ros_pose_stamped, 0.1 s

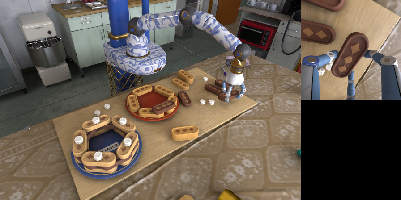R 664 197 66, 3 0 -100, 98 -20 3, 67, tips 0 -42 146, 35 21 146, -35 21 146. Base. Camera 1100 -638 706, -64 45 -62, 58 81 -1
pose: {position: {x: 0.6636, y: 0.1969, z: 0.0656}, orientation: {x: 0.774, y: 0.633, z: 0.012, w: 0.008}}
gripper: {position: 0.0671}
thumb: {thumb_x: 0.0000, thumb_y: -0.0425, thumb_z: 0.1463}
index: {index_x: 0.0354, index_y: 0.0209, index_z: 0.1463}
middle: {middle_x: -0.0353, middle_y: 0.0211, middle_z: 0.1462}
base: {forward: 0.0000, left: 0.0000, turn_left: 0.000}

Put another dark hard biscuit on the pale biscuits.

pose: {position: {x: 0.6309, y: 0.1683, z: 0.0792}, orientation: {x: 0.790, y: 0.614, z: 0.013, w: 0.008}}
gripper: {position: 0.0522}
thumb: {thumb_x: 0.0000, thumb_y: -0.0356, thumb_z: 0.1451}
index: {index_x: 0.0294, index_y: 0.0160, index_z: 0.1453}
middle: {middle_x: -0.0291, middle_y: 0.0166, middle_z: 0.1448}
base: {forward: 0.0001, left: 0.0000, turn_left: 0.000}
